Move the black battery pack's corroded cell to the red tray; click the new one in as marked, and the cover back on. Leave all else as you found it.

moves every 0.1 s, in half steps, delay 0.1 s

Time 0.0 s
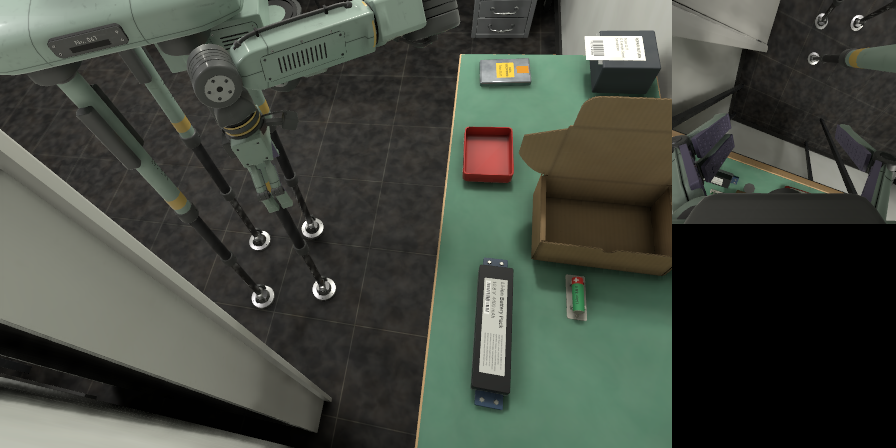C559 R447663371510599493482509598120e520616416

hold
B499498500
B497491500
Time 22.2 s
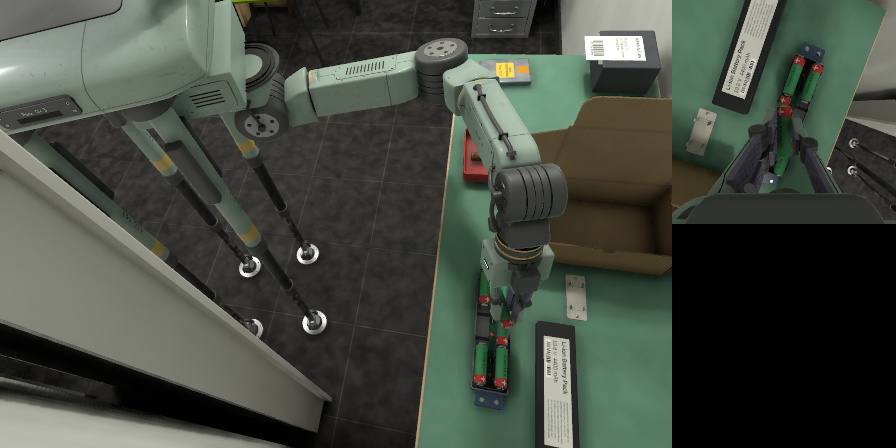C559 R540683309497595470400495495017e527649413

R477526493494528495500
R487518498497512499500
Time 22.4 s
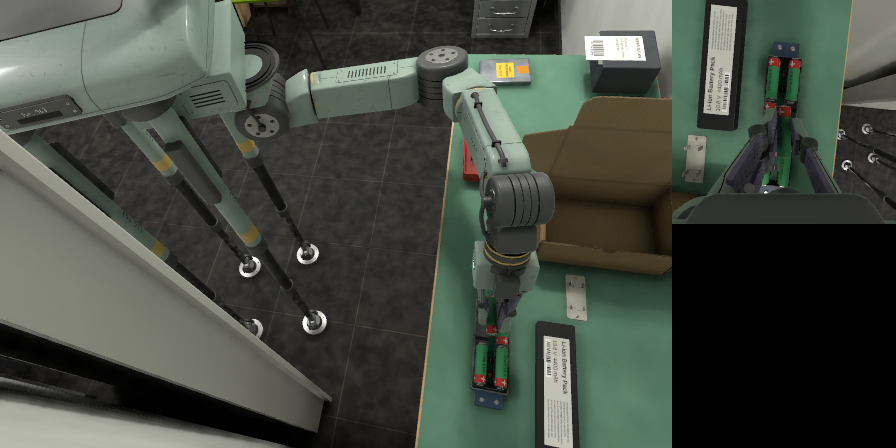C559 R536686308494594467401499516017e528654414

R494510500
hold
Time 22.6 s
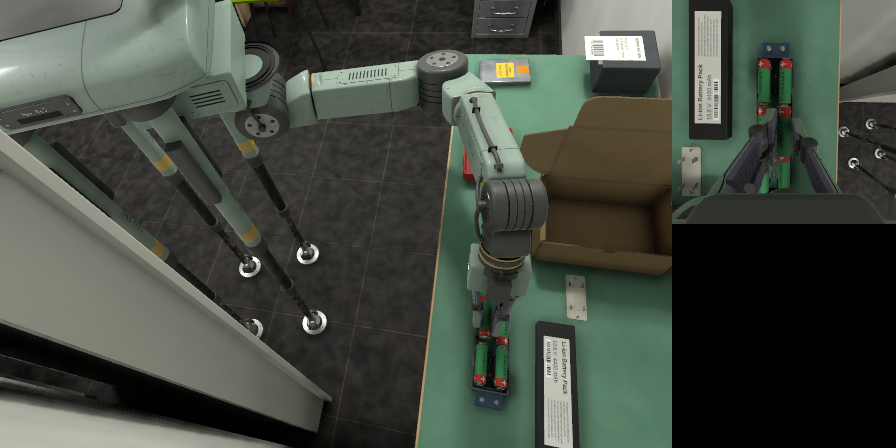C559 R534688307493594467402500521017e528656414

hold
hold
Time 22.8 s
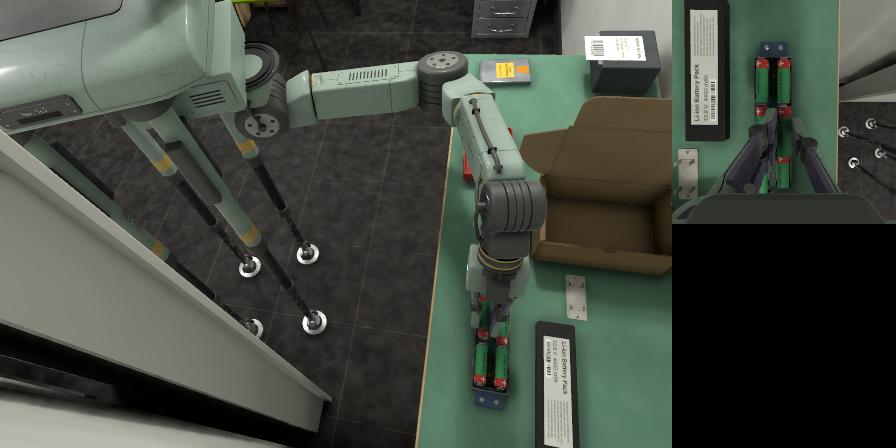C559 R534689307493594467402500521017e528656414

hold
R499510498
R501518497498500501500
R501524497e500512506
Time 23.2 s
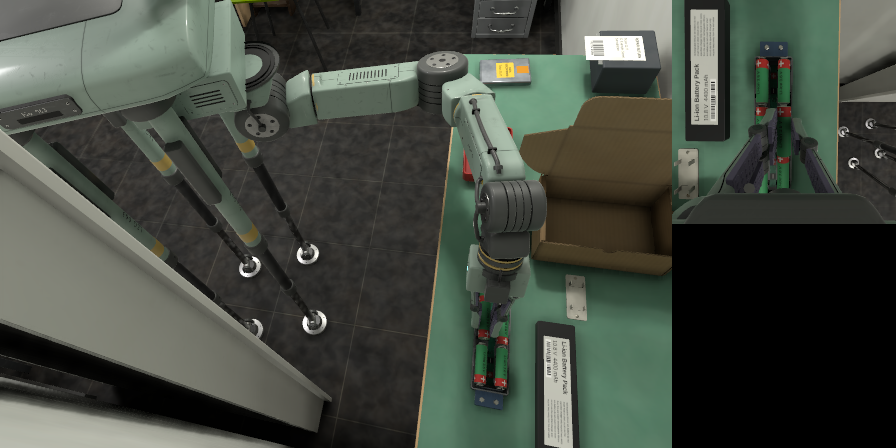C559 R534689307493594467402500521017e528656414

R500524500e500506506
R498522501
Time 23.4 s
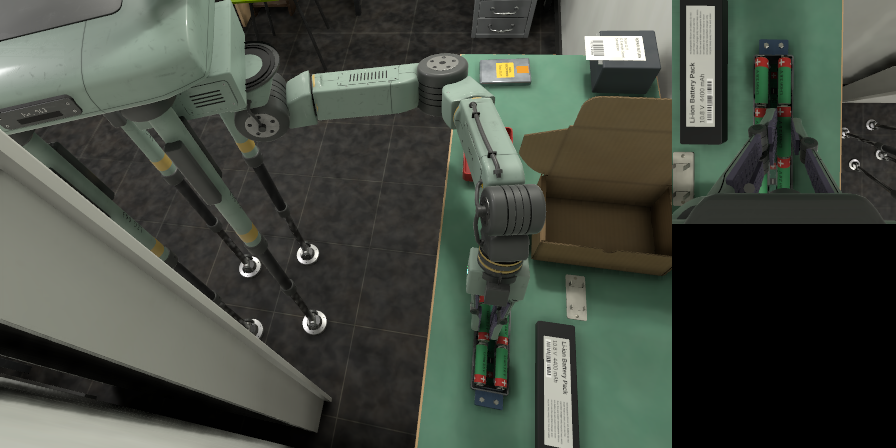C559 R534692307492594466402500521017e528658414

R499520498
R499522498
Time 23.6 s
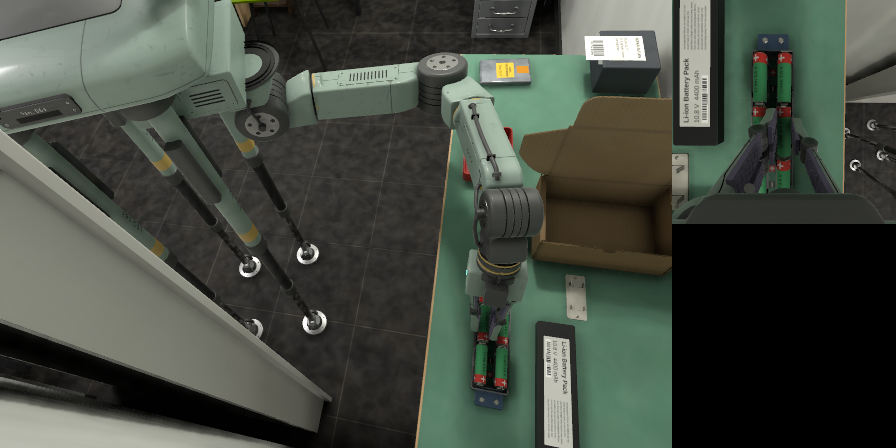C559 R534694307492594466402500521017e528659415

R499524498
hold
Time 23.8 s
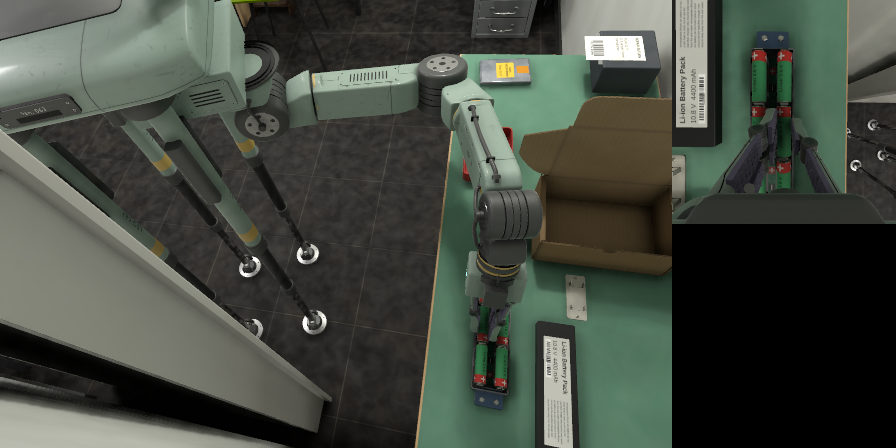C559 R534695307493594466402500521017e528659415

hold
R499516498
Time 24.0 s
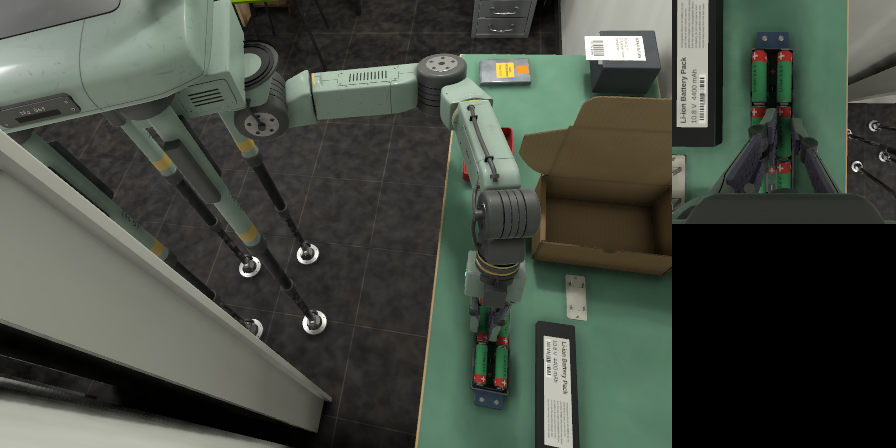C559 R534695307493593465402500521017e528660416

R499506498
R499502498
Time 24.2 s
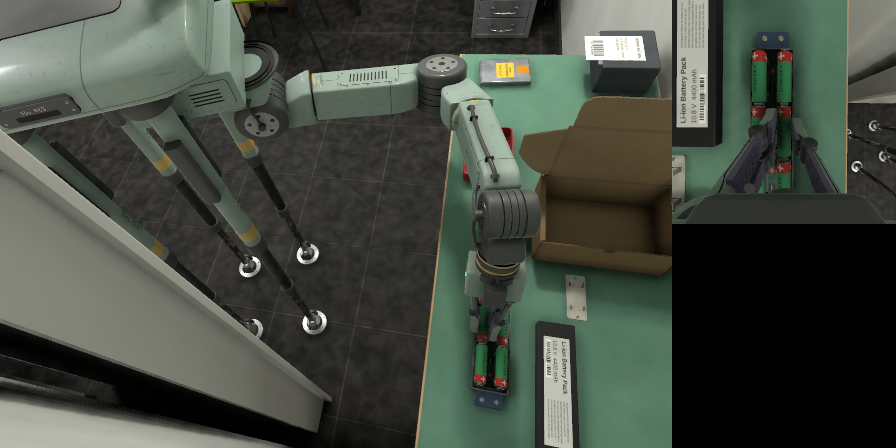C559 R534695307493593465402500521017e528660416

R499500498
R499498498
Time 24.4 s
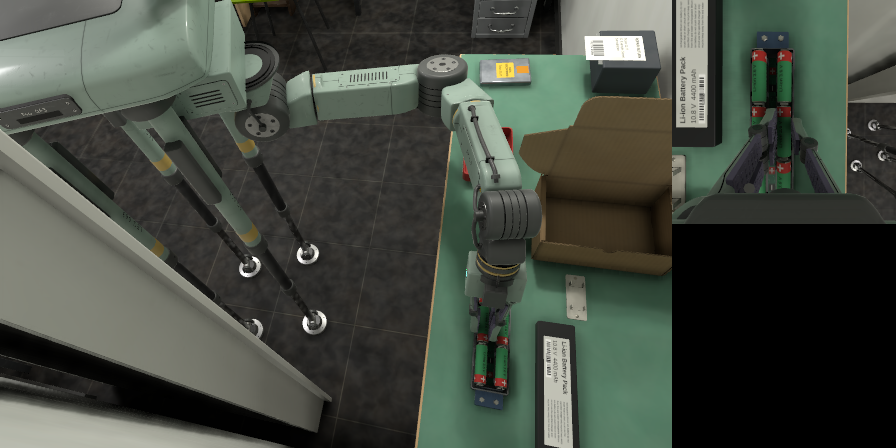C559 R534695307493594466402500521017e528660415

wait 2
R499498498500500500510
R499498498500500500505
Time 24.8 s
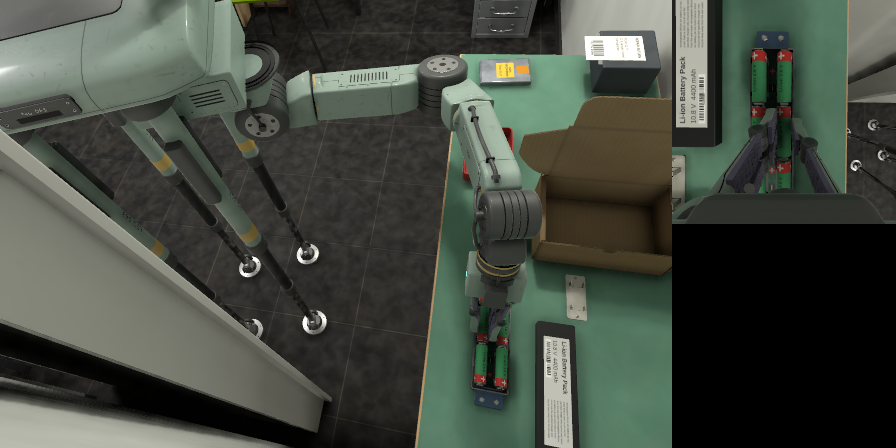C559 R534695307493594466402500521017e528659415

hold
hold
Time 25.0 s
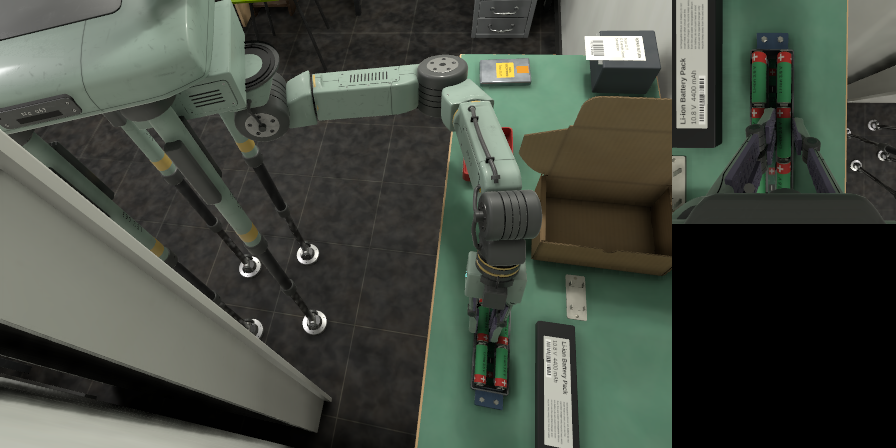C559 R534695307493594466402500521022e528659415

R500490500
R498472501
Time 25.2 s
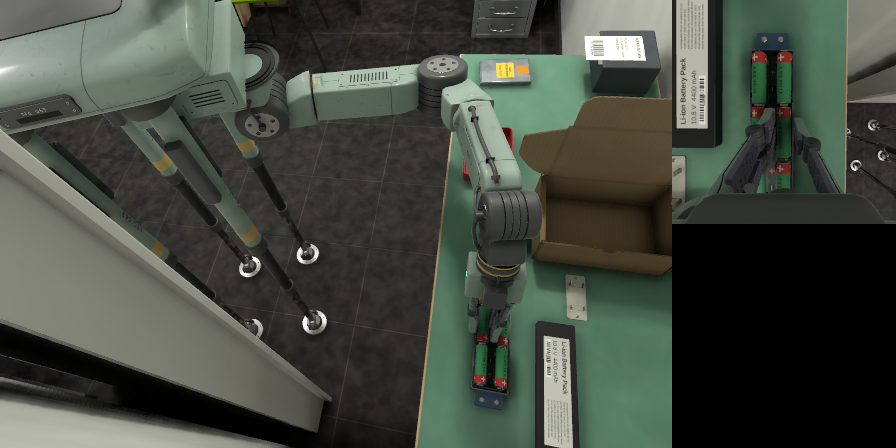C559 R534695307493594466402500521022e528659415

R508456491499500498500
R523452474498500494500e499464475
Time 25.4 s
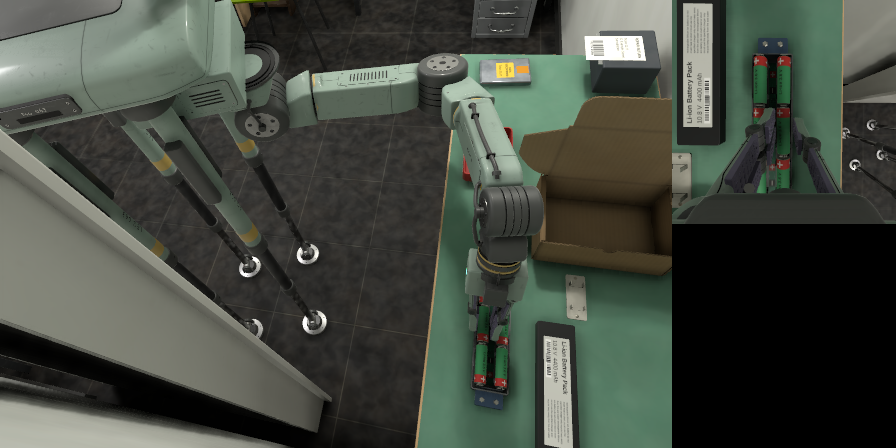C559 R534691307493594466402500521022e528658415

R544460453498500492540
R563474432496498495540
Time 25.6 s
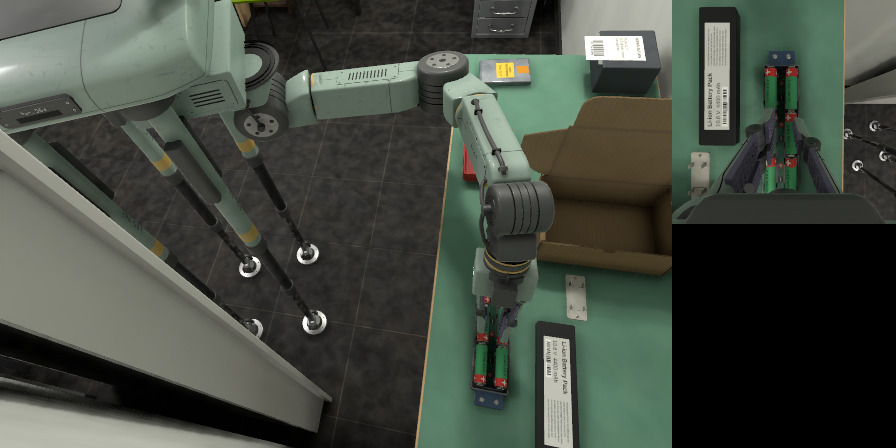C559 R537685303495594465402503521022e528654412

R573488420494498500540
R575500418493500504540
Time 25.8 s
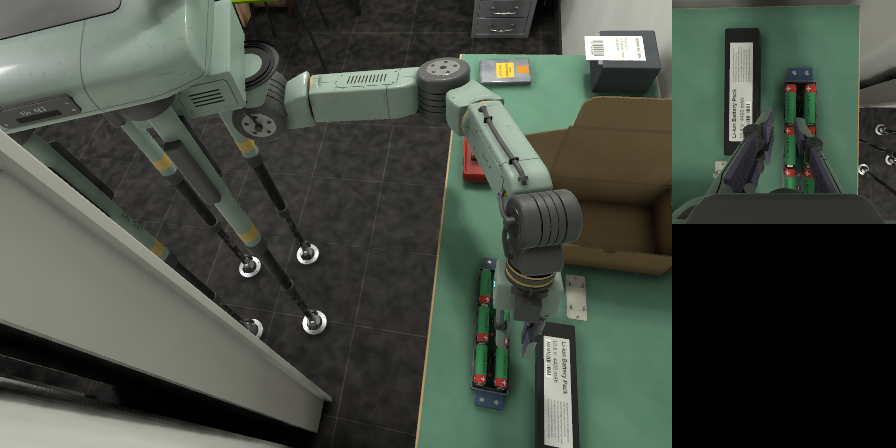C559 R545683295496593464402504521029e527652404

R564506430495502506540
R546510448497500503536
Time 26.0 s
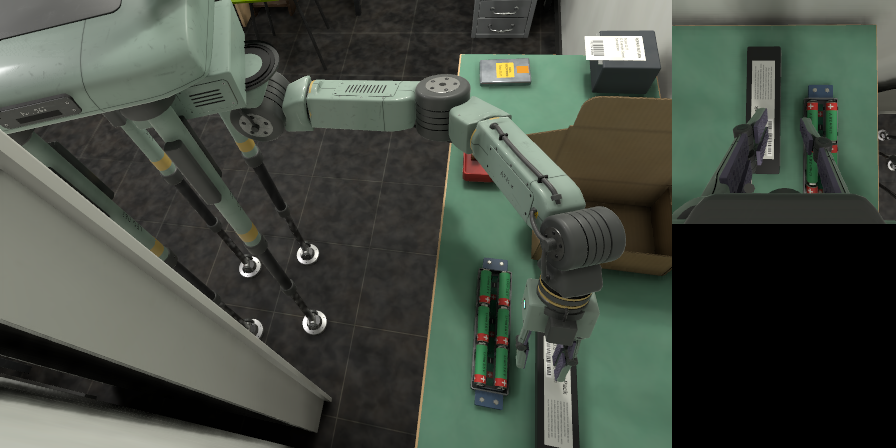C559 R552683287493592462402501521046e525651394

R531512465497500503500
R519510481
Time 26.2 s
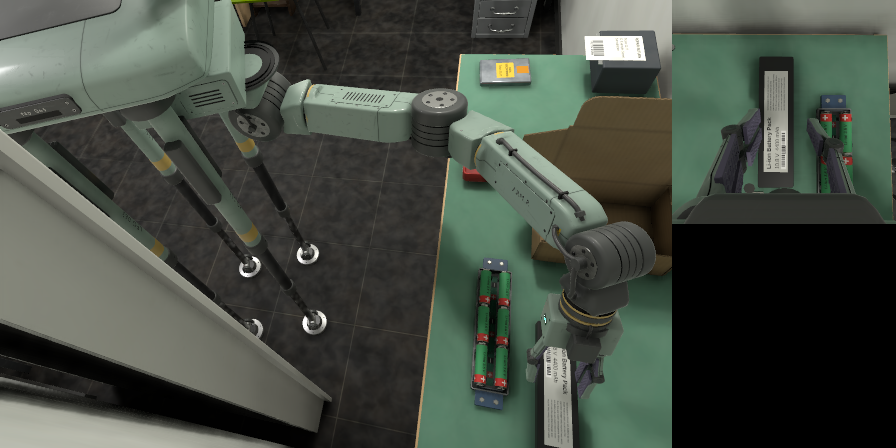C559 R557684282491592461402500521064e522651385

R510508491
hold
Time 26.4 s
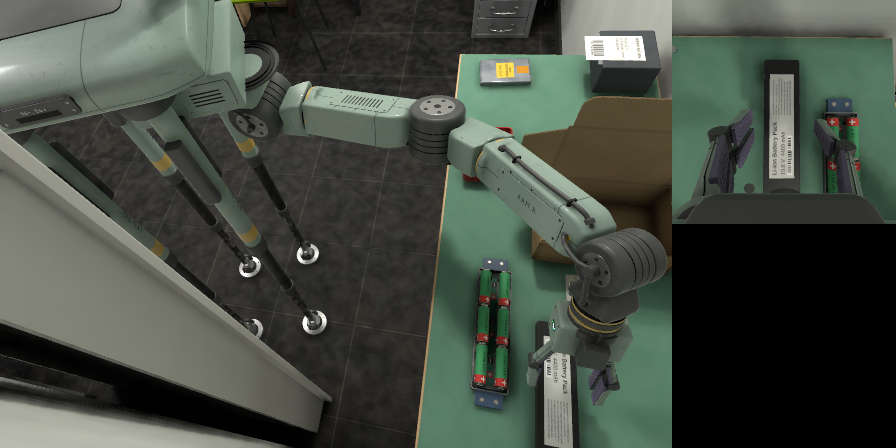C559 R558685280490592461402499522077e521651381

R502502499
hold
hold
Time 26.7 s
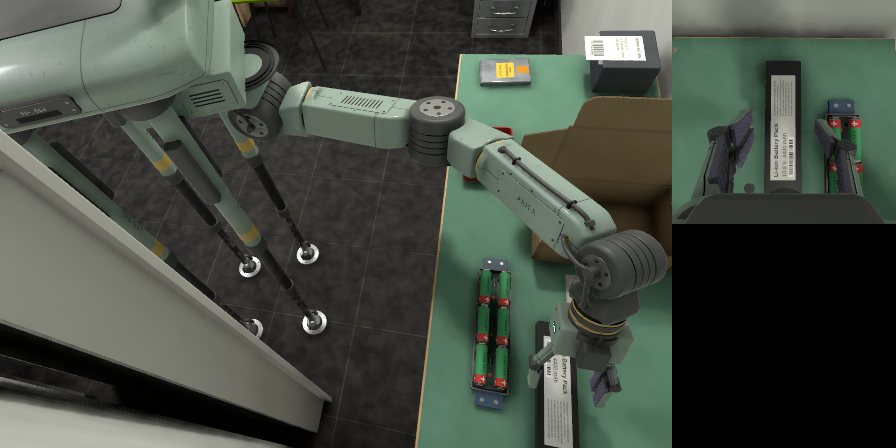C559 R558685280491591461402500522077e521651380

hold
R503522501e503506510
R503544501498498501500
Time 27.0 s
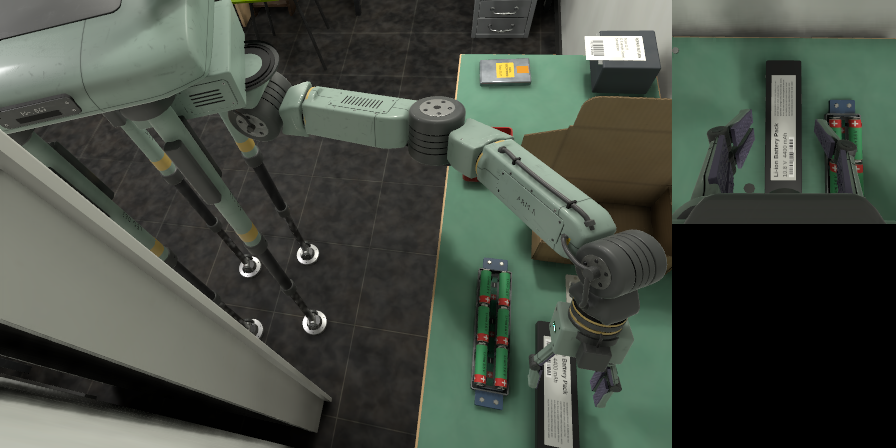C559 R558685280491591461402500521077e521651381

R503550501
R500544500
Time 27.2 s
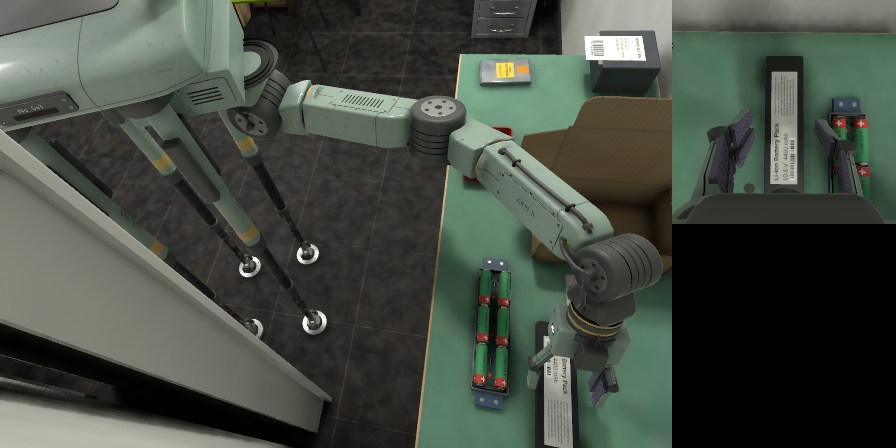C559 R559690280491591460402500521077e521653382

R499524498
R500508500
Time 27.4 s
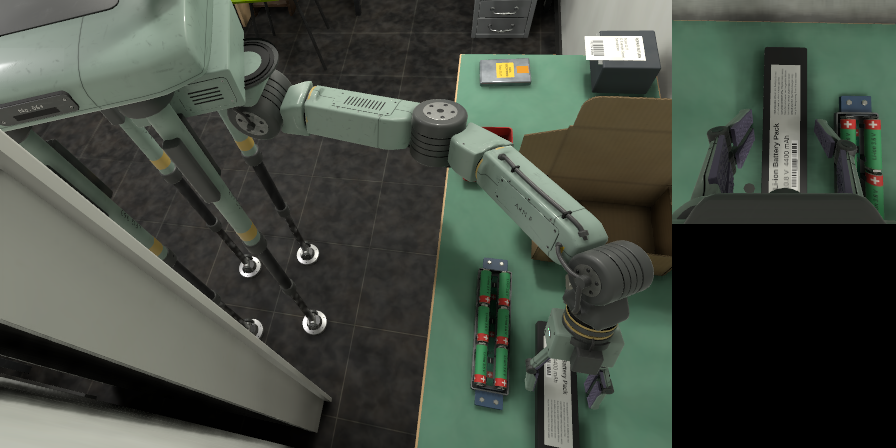C559 R559696280491591460402500521077e522657383

hold
R500498500499500498460
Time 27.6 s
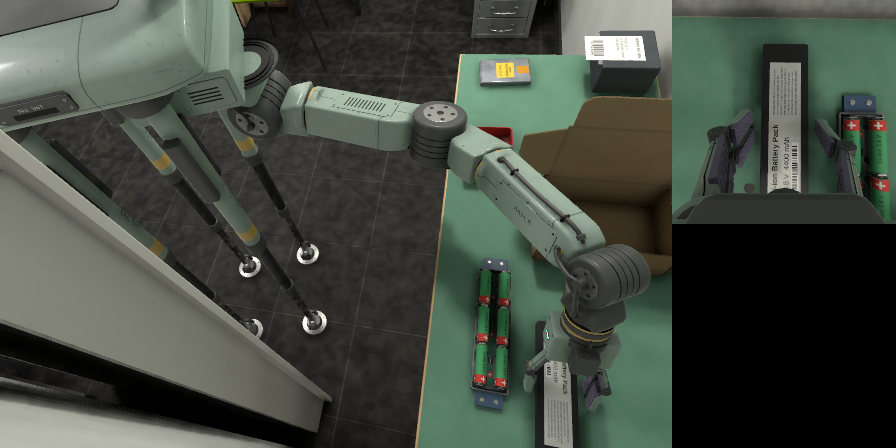C559 R559696280491591460402500521077e522657383

R500500500499500498460
R500500500500500500460
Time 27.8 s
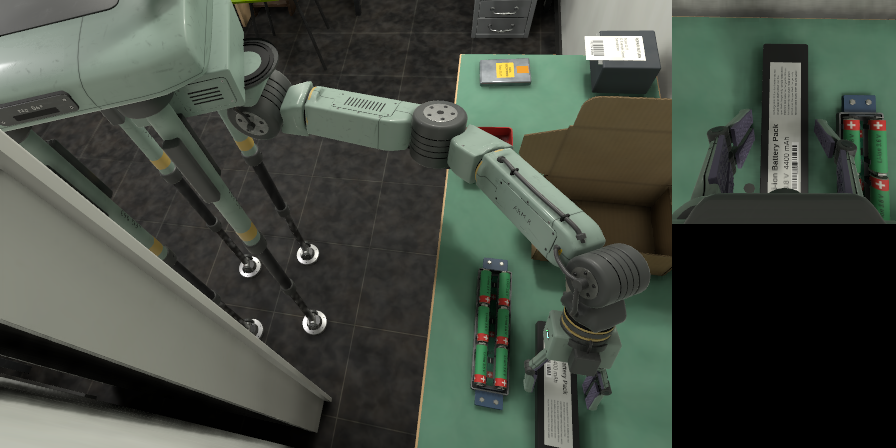C559 R559696280492591460402500521076e522657383

R500500500500500500460
R500500500500500500460
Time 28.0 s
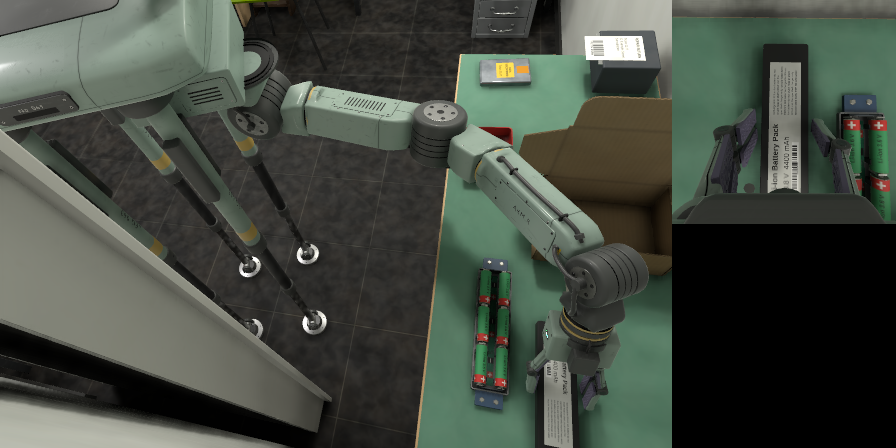C559 R559696280492591460402500521066e522657383

R500500500500500500460
R500500500500500500490
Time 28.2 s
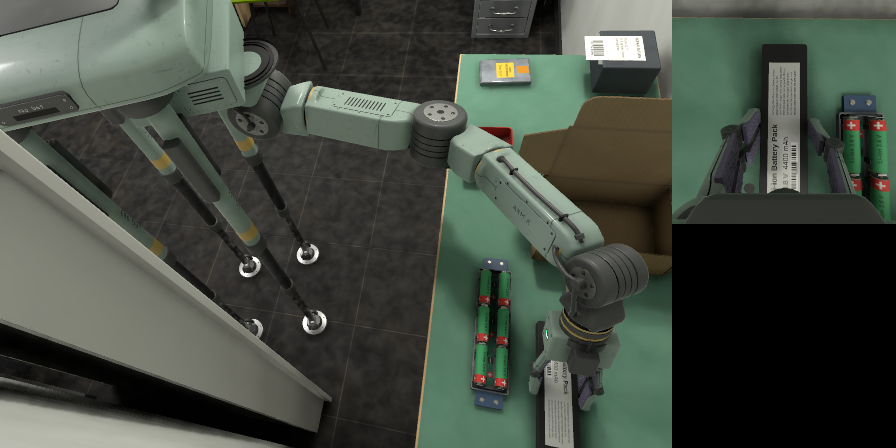C559 R559696280492591460402500521059e522657383

R500500500500500500490
R500500500500500500490
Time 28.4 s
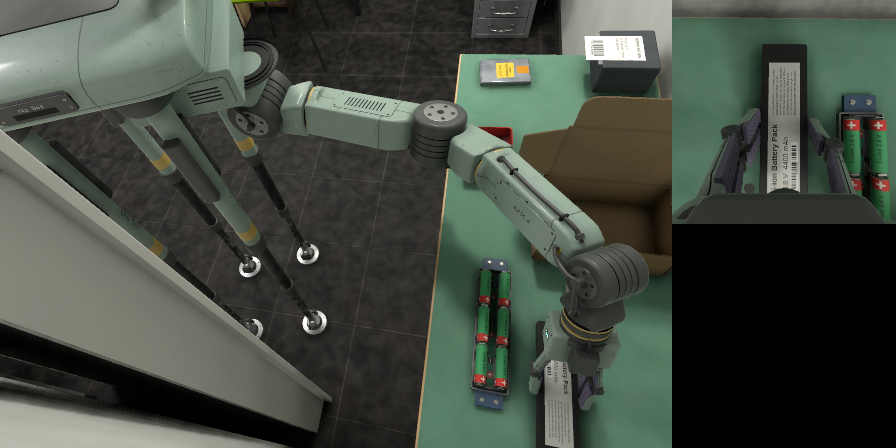C559 R559696280492591460402500521059e522657383

hold
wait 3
R501476502
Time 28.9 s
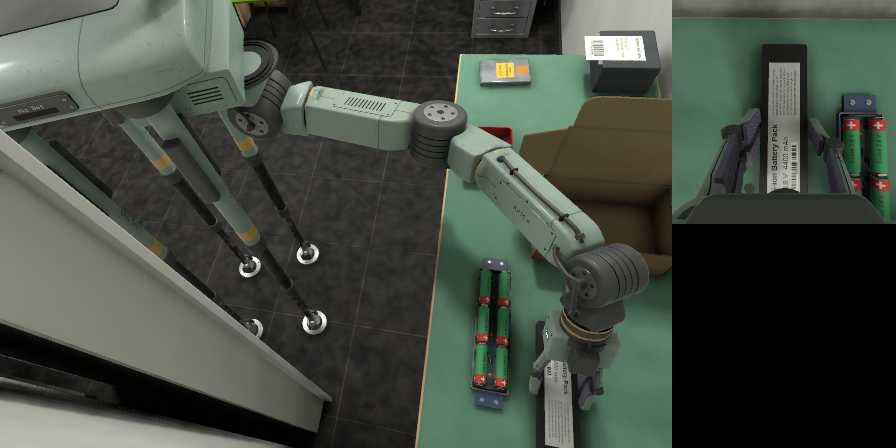C559 R559696280492591460402500521059e522657383

R496452508
R473446536501500496500
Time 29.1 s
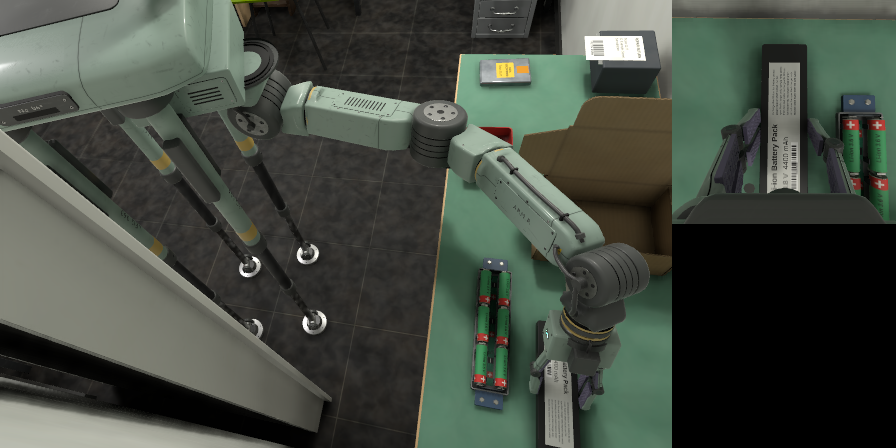C559 R559694280492591459402500521059e522656383

R448458567500500494500e529496598
R428476592498500492500e531512631
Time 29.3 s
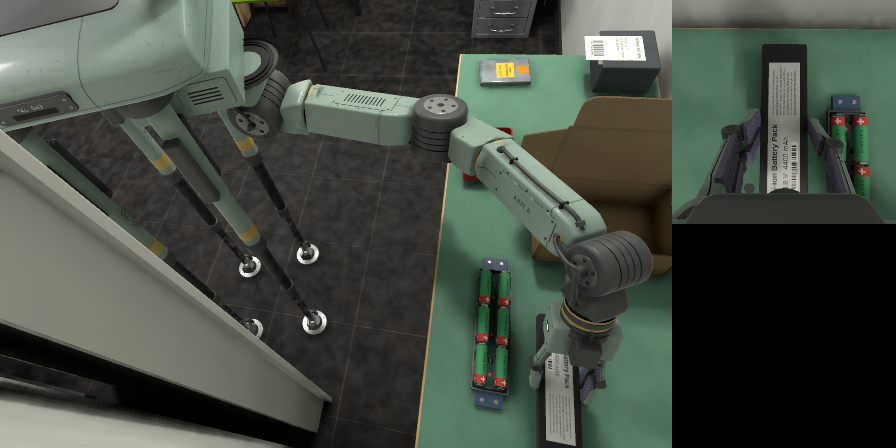C559 R557688283493591460402502521059e523654387

R422496598498502494500
R432512584499502496500
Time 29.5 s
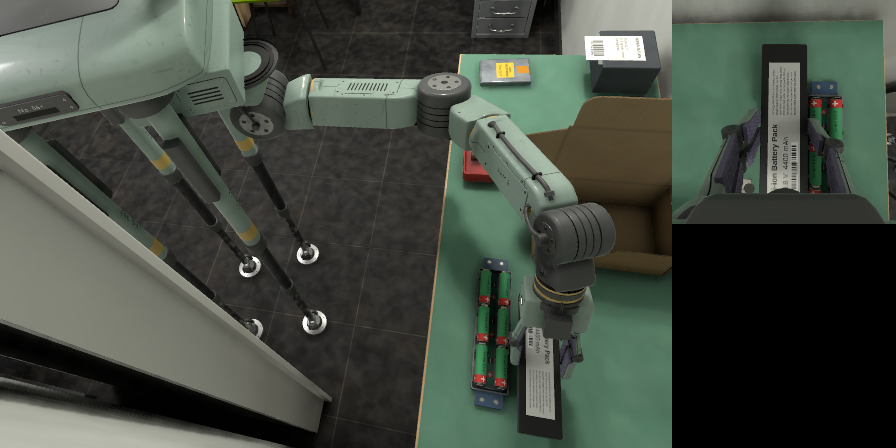C559 R549685293497591459402506520059e527655401

R452520561499502498500e502516573
R468520537e499512544
